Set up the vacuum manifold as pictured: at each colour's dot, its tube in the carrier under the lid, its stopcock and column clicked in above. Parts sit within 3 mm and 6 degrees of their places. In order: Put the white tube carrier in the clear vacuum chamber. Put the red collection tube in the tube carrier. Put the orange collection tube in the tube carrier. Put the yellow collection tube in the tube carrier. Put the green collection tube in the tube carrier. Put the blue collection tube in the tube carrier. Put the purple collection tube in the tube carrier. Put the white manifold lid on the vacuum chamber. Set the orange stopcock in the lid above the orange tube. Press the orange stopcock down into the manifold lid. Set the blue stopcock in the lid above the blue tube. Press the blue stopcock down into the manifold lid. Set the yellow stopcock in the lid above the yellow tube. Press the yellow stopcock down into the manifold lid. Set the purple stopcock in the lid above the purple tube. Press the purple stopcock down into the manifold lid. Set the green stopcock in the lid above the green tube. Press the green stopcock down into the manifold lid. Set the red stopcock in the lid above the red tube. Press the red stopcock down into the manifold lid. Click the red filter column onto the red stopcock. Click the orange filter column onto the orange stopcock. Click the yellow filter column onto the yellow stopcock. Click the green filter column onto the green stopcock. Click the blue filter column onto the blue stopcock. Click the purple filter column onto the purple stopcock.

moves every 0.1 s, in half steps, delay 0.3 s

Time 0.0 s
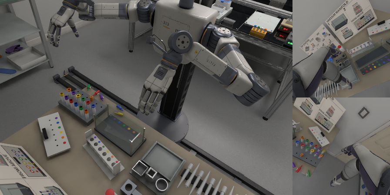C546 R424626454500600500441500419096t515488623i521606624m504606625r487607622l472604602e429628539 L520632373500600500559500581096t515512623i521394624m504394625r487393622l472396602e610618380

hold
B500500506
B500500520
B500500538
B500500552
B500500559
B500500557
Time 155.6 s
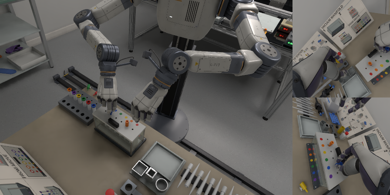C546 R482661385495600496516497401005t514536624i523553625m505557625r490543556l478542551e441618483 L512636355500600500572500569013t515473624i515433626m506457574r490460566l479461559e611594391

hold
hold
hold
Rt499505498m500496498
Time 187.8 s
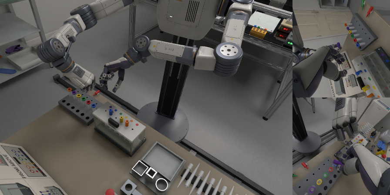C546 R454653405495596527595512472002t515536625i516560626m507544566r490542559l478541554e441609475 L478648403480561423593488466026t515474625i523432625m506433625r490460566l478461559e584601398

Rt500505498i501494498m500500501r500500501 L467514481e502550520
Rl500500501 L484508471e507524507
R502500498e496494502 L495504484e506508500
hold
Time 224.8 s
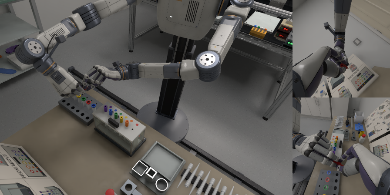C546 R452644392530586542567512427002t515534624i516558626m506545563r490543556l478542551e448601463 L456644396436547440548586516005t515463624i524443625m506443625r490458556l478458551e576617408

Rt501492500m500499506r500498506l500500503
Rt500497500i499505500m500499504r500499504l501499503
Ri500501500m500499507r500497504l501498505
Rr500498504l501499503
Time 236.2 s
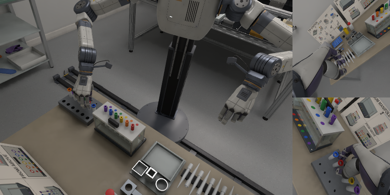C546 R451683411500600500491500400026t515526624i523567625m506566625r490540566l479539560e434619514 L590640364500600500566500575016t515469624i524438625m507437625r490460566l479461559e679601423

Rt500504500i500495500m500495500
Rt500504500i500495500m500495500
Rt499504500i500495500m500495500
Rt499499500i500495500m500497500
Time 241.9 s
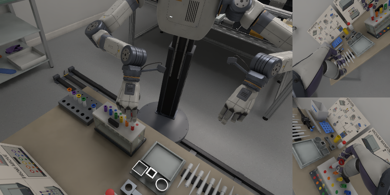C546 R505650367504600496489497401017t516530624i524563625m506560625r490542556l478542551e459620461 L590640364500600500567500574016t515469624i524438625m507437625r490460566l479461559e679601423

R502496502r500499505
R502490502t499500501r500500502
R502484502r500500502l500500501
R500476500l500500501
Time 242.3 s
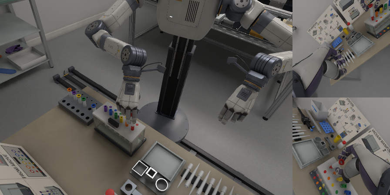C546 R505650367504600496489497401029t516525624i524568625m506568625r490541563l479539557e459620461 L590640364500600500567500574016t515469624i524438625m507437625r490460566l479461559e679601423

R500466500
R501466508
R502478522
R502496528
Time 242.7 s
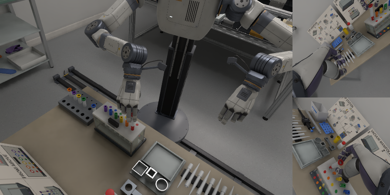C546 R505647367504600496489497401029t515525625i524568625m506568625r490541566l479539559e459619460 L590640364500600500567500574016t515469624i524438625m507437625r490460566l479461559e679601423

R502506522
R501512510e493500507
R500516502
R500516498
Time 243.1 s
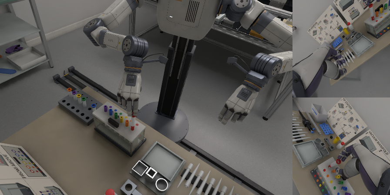C546 R505643371504600496489496401029t515525625i524568625m506568625r490541566l479539559e458618461 L590640364500600500567500574016t515469624i524438625m507437625r490460566l479461559e679601423

R500522498m500500501
R498522498
R498522498m501502502
R498518500i500503501
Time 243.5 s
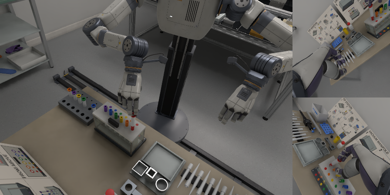C546 R506644372504600495489496401028t515525625i524567625m506568624r490541566l479539559e457618462 L591640364500600500567501574016t515469624i524438625m507437625r490460566l479461559e679601423

R500508502
R500500504m500503502
R500492502m500503502
R500490500
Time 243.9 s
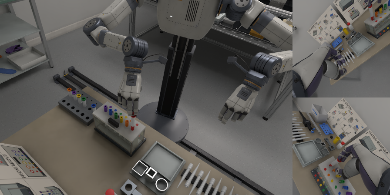C546 R506644371504600494489494401027t515525625i524567625m506567624r490541566l479539559e457618462 L591640364500600500567501574016t515469624i524438625m507437625r490460566l479461559e679601423

L500500500
Ri500499499m500499499
hold
Ri500499500
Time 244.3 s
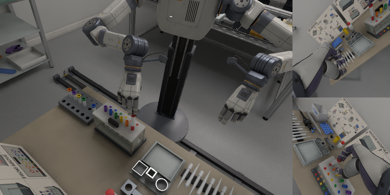C546 R505643372504600496489496401030t515525625i524569626m506570626r490541566l479539559e457617462 L590641364500600500567500574016t515469624i524438625m507437625r490460566l479461559e679601423

hold
R502506500
R502510500
R500516500
R498520498
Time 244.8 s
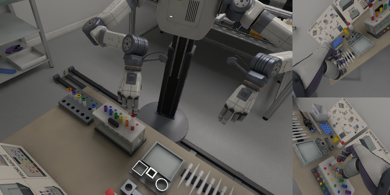C546 R505643372504600496489497401029t515525625i524568626m506568626r490541566l479539559e457617462 L590641364500600500567500574016t515469624i524438625m507437625r490460566l479461559e679601423

R500524498
R500528500
hold
R498526504i501502500
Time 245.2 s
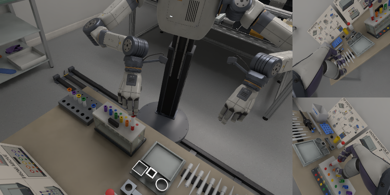C546 R506644371504600495489495401028t515525625i523567625m506567625r490541566l479539559e457618462 L591640364500600500567501574016t515469624i524438625m507437625r490460566l479461559e679601423

R498526500m500503502
R496526496i501503501
R498524498m500504502
R498522502m500505503
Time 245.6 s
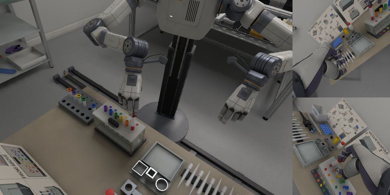C546 R506644371504600494489494401027t515525625i524567625m506566624r490541566l479539559e457619462 L591640364500600500567501574016t515469624i524438625m507437625r490460566l479461559e679601423

R498514504i501504501
R498502504i501504501m500505503
R500496504i500504501m500505503
R500490502i500501500
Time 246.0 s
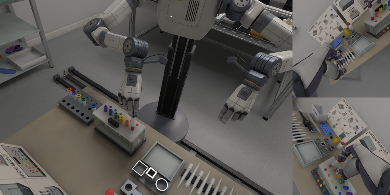C546 R506644371504600494489494401027t515525625i524567625m506567624r490541566l479539559e457619462 L591640364500600500567501574016t515469624i524438625m507437625r490460566l479461559e679601423

Ri499499500
R500494500i500498500m500500499
Ri500498500m500497499
Rm500497499
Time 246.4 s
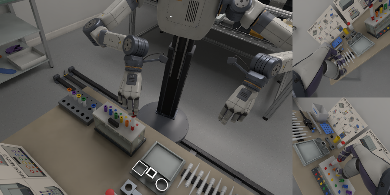C546 R506643372504600496489496401031t515525625i524570626m506571627r490541566l479539559e457618462 L590641364500600500567500574016t515469624i524438625m507437625r490460566l479461559e679601423

Rm500498499
R485496509t500497500i500504500m500503499
R460488527
R434490547502502500500
R415502559e436494571
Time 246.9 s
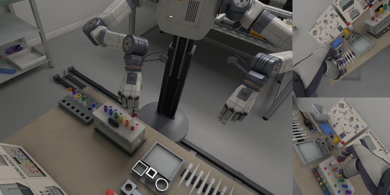C546 R506643372504600496489497401029t515525625i524568626m506569626r490541566l479539559e457618462 L590640364500600500567500574016t515469624i524438625m507437625r490460566l479461559e679601423

R406518565502504500500e435496583
R404526564502504502500e438496591
R408530565502504502500
R409532563
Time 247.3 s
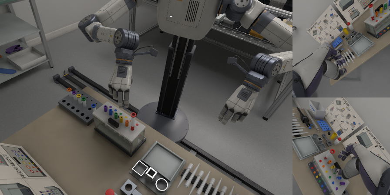C546 R495641380503600497488497401035t515522625i524572626m506572625r490541566l479539559e448617471 L590641364500600500567500574016t515469624i524438625m507437625r490460566l479461559e679601423

R409534563502504500500
R406536565502504500500
R408538565502504500500
R411538563502504502500
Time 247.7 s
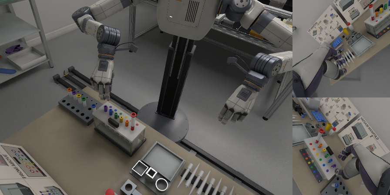C546 R476647393502600497485498401036t515522625i524572626m506572625r490541566l479539559e438616490 L590640364499600500567501574016t515469624i524438625m507437625r490460566l479461559e679601423

R411538561502504502500
R411542561502504502500
R409544561502504500500
R411546561502504500500e489456565
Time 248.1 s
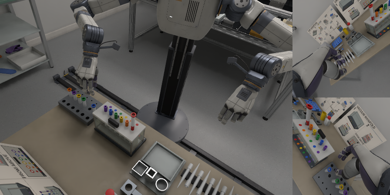C546 R458654406502600498483498402036t515522625i524572626m506572625r490541566l479539559e431612509 L590640364500600500567501574016t515469624i524438625m507437625r490460566l479461559e679601423

R411550561502504502500
R415552559502504502500
R427554552
R447550538500502500500
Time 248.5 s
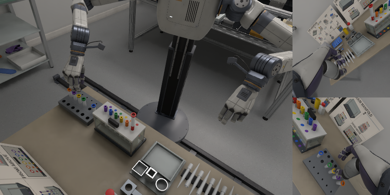C546 R440663419501600500480500402036t515522625i524572626m506572625r490541566l479539559e429605524 L590641364500600500567501574016t515469624i524438625m507437625r490460566l479461559e679601423

R468538521
R485518509
hold
hold
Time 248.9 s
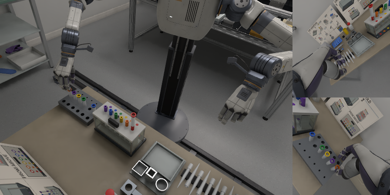C546 R425673429500600500478500402036t515522625i524572626m506572625r490541566l479539559e428600532 L590640364500600500567501574016t515469624i524438625m507437625r490460566l479461559e679601423

hold
R500522500t500507500i500494500m500495500
R500542500
R500548500t500507500i500493500m500495500
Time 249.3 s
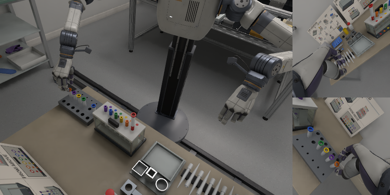C546 R423676431500600500478500402036t515522625i524572626m506572625r490541566l479539559e429600532 L590641364500600500567500574016t515469624i524438625m507437625r490460566l479461559e679601423

R498538498t500506500i500493500m500495500
R500522500t500505500i500493500m500495500
Rt500506500i500493500m500495500
Rt500506500i500493500m500495500
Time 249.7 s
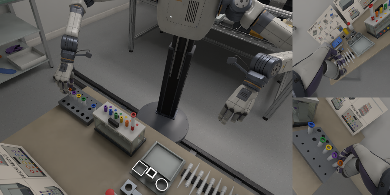C546 R423683430500600500478500403022t515529625i524566626m506567625r490541566l479539559e429603531 L590641364500600500567500574016t515469624i524438625m507437625r490460566l479461559e679601423

R500500500t500506499i500493499m500495500
Rt500501499i499498499m500495500
Rt501503499i499497499m500499500
Rt501509498i499495499m500498499r500500499
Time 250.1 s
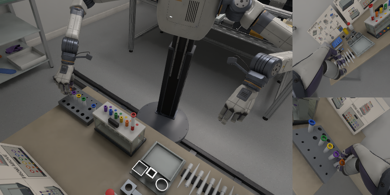C546 R423685431500600500478500402010t514535625i524558626m506561625r490541566l479539559e429605531 L590641364500600500567500574016t515469624i524438625m507437625r490460566l479461559e679601423

Rt502515496i499492498m500497498r500500497l500500497
Rm500496498l501500497
Rt501512496m499495497r500500497
Rr500500497l501501498
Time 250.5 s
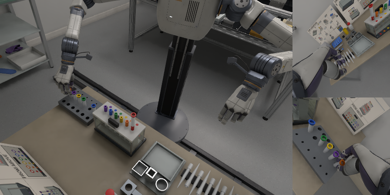C546 R423685431500600500478500402008t515535625i525557626m506559626r490541566l479539559e429605530 L590641364500600500567500574016t515469624i524438625m507437625r490460566l479461559e679601423

Rl500500498
Rr500500497l500500498
Rt502511497r500500497l500500498
hold
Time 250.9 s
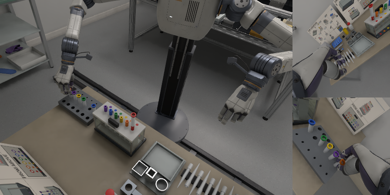C546 R423685431500600500478500402006t514537624i525556626m506559625r490541562l479540556e429605530 L590641364500600500567500574016t515469624i524438625m507437625r490460566l479461559e679601423

R500488500r500501497l500501498
R500466500
R504438496
R515412489r499501499l500501499
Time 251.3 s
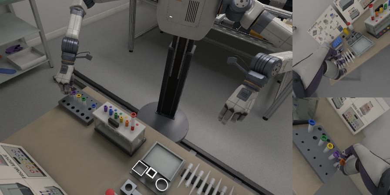C546 R423685431500600500478500402006t514537625i525556626m506559625r490540559l479540553e429605530 L590641364500600500567500574016t515469624i524438625m507437625r490460566l479461559e679601423

R530402478
R547406464
R564418451500502500500
R575430442
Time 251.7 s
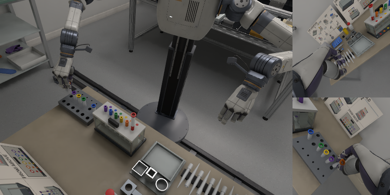C546 R425671429500600500478500403006t514537625i525556626m506559625r490542557l478541552e428600532 L590641364500600500567500574016t515469624i524438625m507437625r490460566l479461559e679601423

R581442438
R586452435e507534418
R590460431
R590466431
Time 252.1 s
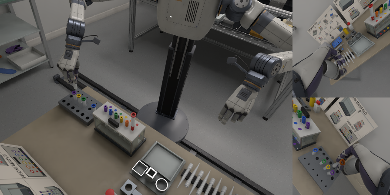C546 R438655419500600500477500403006t514537625i525556626m506559625r490542556l478542551e428602526 L590641364500600500567500574016t515469624i524438625m507437625r490460566l479461559e679601423

R592470429
R592474429
R594480429
R594484429500502500500
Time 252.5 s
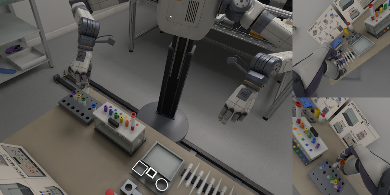C546 R456647405500600500477500403006t514537625i525556626m506559625r490542556l478542551e430609509 L590641364500600500567500574016t515469624i524438625m507437625r490460566l479461559e679601423

R596488428
R596494428e558508400
R594500429e562504409
R594506429i497492497r500501499e567504413
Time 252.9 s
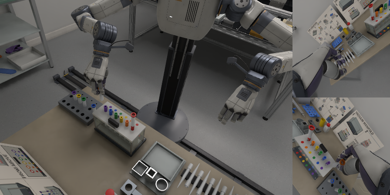C546 R474643391500600500476500403006t514537625i525556626m506559625r490542556l478542551e438615487 L590641364500600500567500574016t515469624i524438625m507437625r490460566l479461559e679601423

R583514439e564508429
R564522453e550508452
R538522473t502513496
R515514489m500494498
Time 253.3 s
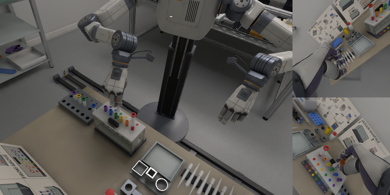C546 R493644376500600500476500403006t514536625i524556626m506559625r490542556l478542551e450616468 L590641364500600500567500574016t515469624i524438625m507437625r490460566l479461559e679601423

R502504498
R498500500498500500500
R500500500
hold
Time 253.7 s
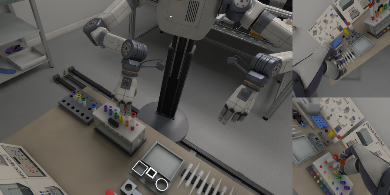C546 R500647371500600500476500403006t514536625i524556626m506559625r490543556l478542551e457617461 L590641364500600500567500574016t515469624i524438625m507437625r490460566l479461559e679601423

hold
R500504502
R500508502498500498500
R500512502
R500510500
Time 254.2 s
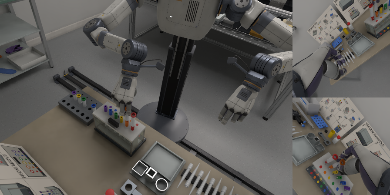C546 R500647371500600499476499403006t514536625i524556626m506559625r490543556l478542551e457618461 L590641364500600500567500574016t515469624i524438625m507437625r490460566l479461559e679601423

R500512500
R500512500
Rt502511496i499493497m501495498
hold
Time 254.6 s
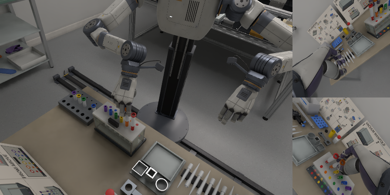C546 R500649371501600499476499403006t514536625i524556626m506559625r490543556l478542551e457619462 L590641364500600500567500574016t515469624i524438625m507437625r490460566l479461559e679601423

hold
R500502500t501506499i499497499m500498499
Rt500501500i499500500m499500500
R500500500t500498500i499503500m499502500
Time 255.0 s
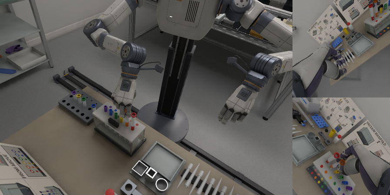C546 R500650371501600499476499403006t514536625i524555626m507559625r490543556l478542551e457620462 L590641364500600500567500574016t515469624i524438625m507437625r490460566l479461559e679601423

R498496500t500496500i500504500m499504500
R496490500t501490500i501512500m500511500r500499502l500499501
R498480500t501490500i500513500m500512500r500497503l500498504
R500470500t501493500i499508500m501505500r500498506l500499503
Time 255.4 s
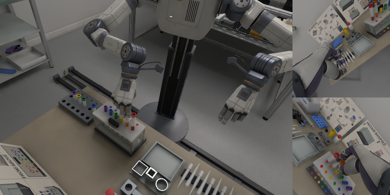C546 R500650371501600499476499403009t514535625i524557626m506560625r490543556l478542551e457620463 L590641364500600500567500574016t515469624i524438625m507437625r490460566l479461559e679601423

R502462502t500498500m501499500r500499504l501499505
R505470514i500499500
R508484527m500498500r500500502l501499504
R506502527r500500502
